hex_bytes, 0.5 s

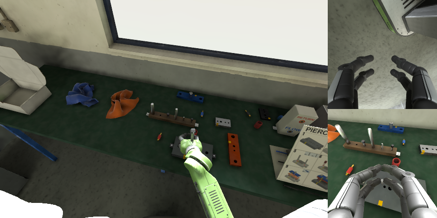R 120 693 385, 1 64 77, 100 1 -1, 0, tips 18 -7 146, 18 6 146, -18 9 147, -18 -11 147. L -365 1075 -129, 1 95 -31, 78 -20 -60, 39, tips 18 28 147, 18 -28 146, -18 -28 146, -18 28 147. Base. Head 0 50. Camera 1649, 0 77 64, 100 0 0

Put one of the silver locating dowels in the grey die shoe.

76BB2D7BC7048048DAFFF800800800800800800800800800800800800800800800800800800AEF800800800800800800800800800800800800800800800800800
